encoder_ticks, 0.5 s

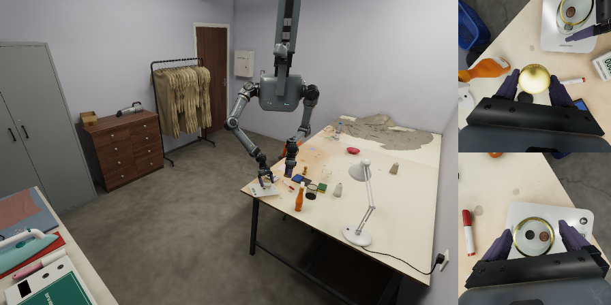R joints 51 23 -119 82 -4 -33 -94, 401 -30 73, 40 33 -86, 64 -77 0, 94. L joints -10 2 -25 103 29 -76 98, 401 116 174, 28 -5 -96, -94 -23 -26, 60. Torso joints 633. Base. Camera 1926 -64 1125, -87 -16 -46, -18 98 1
2624,2305,697,2980,2003,1669,981,94,1933,2066,1762,3221,2378,1187,3164,60,633,0,0,2048

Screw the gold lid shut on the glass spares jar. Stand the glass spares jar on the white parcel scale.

2590,2305,631,2950,2228,1703,889,94,1971,2077,1705,3196,2418,1152,3186,50,633,0,0,2048
